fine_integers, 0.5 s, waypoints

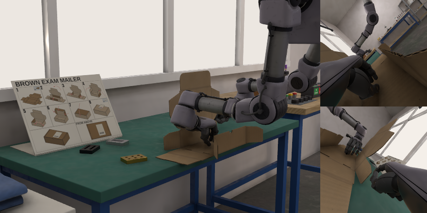R 525 -209 826, 15 47 -87, 27 83 49, 0, tips 33 78 94, 26 110 121, 5 40 64, -11 38 58, -27 36 55. L 405 20 821, 13 -47 -88, 6 88 -46, 11, tips 15 -37 123, 22 -62 125, 5 -63 125, -12 -63 122, -32 -64 109. Base. Camera -491 1353 1221, 65 -75 -16, -76 -65 0
52485,-20909,82572,4689,29272,7756,0,3273,7808,9437,2648,11043,12136,500,4028,6391,-1127,3787,5839,-2678,3591,5454,40497,1962,82148,346,29154,-7228,1094,1544,-3654,12300,2182,-6233,12511,500,-6264,12504,-1218,-6288,12163,-3158,-6378,10918,0,0,0

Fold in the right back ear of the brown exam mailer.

46025,-22292,82183,4492,29682,6871,0,3236,7872,9518,2682,11036,12139,500,4034,6345,-1110,3791,5830,-2675,3622,5543,40293,1783,81818,274,29179,-7212,2019,1485,-2691,12490,2173,-6240,12510,500,-6282,12526,-1263,-6278,12166,-3152,-6429,10918,-4,-64,-3
